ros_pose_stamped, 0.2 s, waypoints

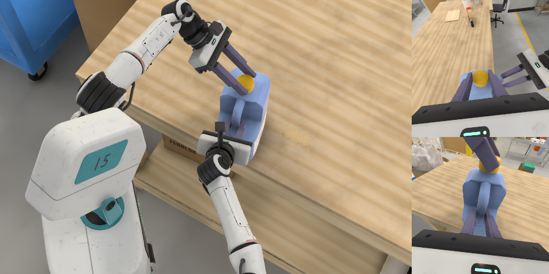R 445 209 183, 42 70 -58, 86 -51 0, 24. L 482 262 300, 56 -43 -71, -61 -79 0, 46. Camera 205 -504 1552, 10 45 -89, 97 -24 -1
right_pose: {position: {x: 0.4447, y: 0.2091, z: 0.1827}, orientation: {x: -0.771, y: -0.439, z: -0.401, w: 0.227}}
right_gripper: {position: 0.0240}
left_pose: {position: {x: 0.4818, y: 0.2617, z: 0.3004}, orientation: {x: 0.874, y: -0.298, z: 0.363, w: 0.124}}
left_gripper: {position: 0.0460}

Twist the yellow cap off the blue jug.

right_pose: {position: {x: 0.4444, y: 0.2089, z: 0.1827}, orientation: {x: -0.771, y: -0.440, z: -0.401, w: 0.227}}
right_gripper: {position: 0.0142}
left_pose: {position: {x: 0.4832, y: 0.2626, z: 0.3004}, orientation: {x: 0.881, y: -0.279, z: 0.365, w: 0.116}}
left_gripper: {position: 0.0620}
